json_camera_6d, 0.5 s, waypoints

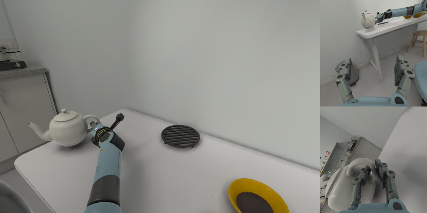R -293 85 726, -57 -19 80, 55 64 54, 10. L -783 300 457, 84 -13 53, 50 56 -66, 104. Camera 441, 0 -91 -40
{"right": {"position": [-0.293, 0.085, 0.726], "rotation": [0.611, -0.748, 0.260, 0.552, 0.638, 0.538], "gripper": 0.010}, "left": {"position": [-0.783, 0.300, 0.457], "rotation": [0.212, -0.818, -0.536, 0.502, 0.561, -0.658], "gripper": 0.104}}

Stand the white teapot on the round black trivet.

{"right": {"position": [-0.292, 0.070, 0.719], "rotation": [0.643, -0.712, 0.282, 0.506, 0.671, 0.542], "gripper": 0.000}, "left": {"position": [-0.782, 0.300, 0.457], "rotation": [0.212, -0.817, -0.536, 0.502, 0.562, -0.657], "gripper": 0.104}}
